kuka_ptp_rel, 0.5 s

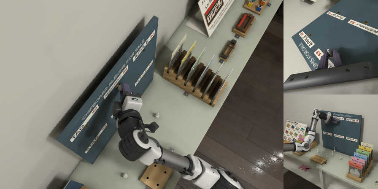R joints 13 67 -32 76 -16 -91 -22, 1002 -52 388, 73 -53 -44, -8 57 -82, 17. Torso joints 685. Base. Camera 736 147 1162, 26 -27 -93, -73 -68 0

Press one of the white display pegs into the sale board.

PTP_REL {A1 -1.45, A2 1.95, A3 0.38, A4 -5.24, A5 0.07, A6 2.41, A7 1.26}
GRIP(0.0)
